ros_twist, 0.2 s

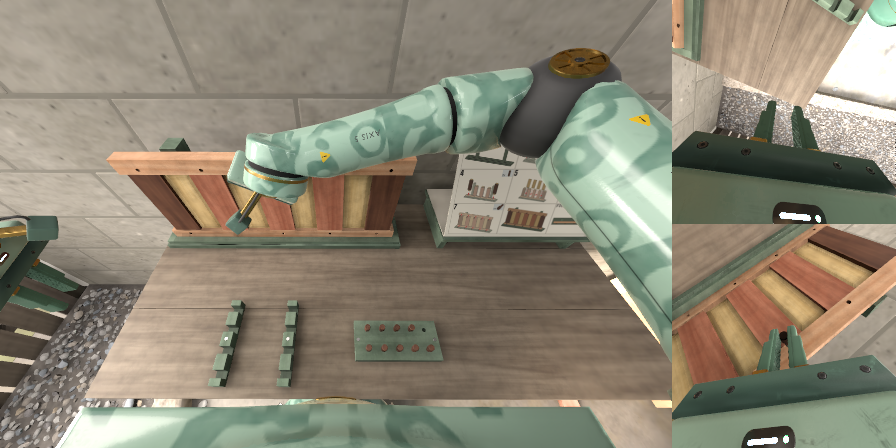R 495 155 282, 57 41 -71, 0 87 50, 11. L 282 440 247, 0 1 -100, -98 -20 0, 23. Base. Head 0 51. Camera 143 0 604, 62 0 -78, 0 -100 0

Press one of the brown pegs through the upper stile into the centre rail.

right_twist: {linear: {x: 0.007, y: 0.002, z: 0.001}, angular: {x: 0.00, y: 0.00, z: 0.00}}
right_gripper: {position: 0.000}
left_twist: {linear: {x: 0.000, y: 0.000, z: 0.000}, angular: {x: 0.00, y: 0.00, z: 0.00}}
left_gripper: {position: 0.023}
cmd_vel: {linear: {x: 0.000, y: 0.000}, angular: {z: 0.00}}
head: {pan: 0.00, tilt: 0.00}
